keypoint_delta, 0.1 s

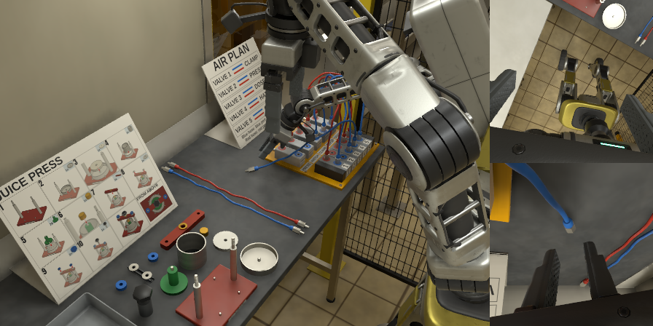R 58 871 1216, -51 86 3, -6 -1 -100, 27. L 64 389 667, 0 100 0, 36 0 93, 110. Base. Camera 952, 0 60 80, 100 0 0

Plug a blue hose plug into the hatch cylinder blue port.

R501503500499499502499499502 L500500500 B500500500
